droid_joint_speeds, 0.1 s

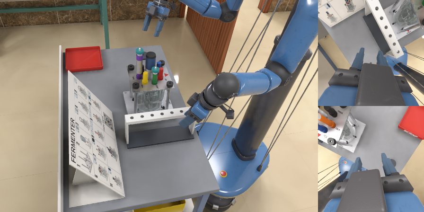R joints 14 1 117 19 -102 -44, 486 -244 251, 33 25 -91, 59 -80 0, 60. L joints 24 2 111 23 -101 -57, 480 298 229, 33 -28 -90, -65 -76 0, 40. Torso joints 834. Base. Camera 778 895 959, -21 -66 -72, -97 24 7

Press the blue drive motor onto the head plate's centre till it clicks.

[0.50, 0.01, -0.23, 0.19, 0.04, -0.57, 0.36, 0.00, 0.00, 0.00, 0.00, 0.00, 0.00, 0.58, 0.000, 0.000, 0.000, 0.00]
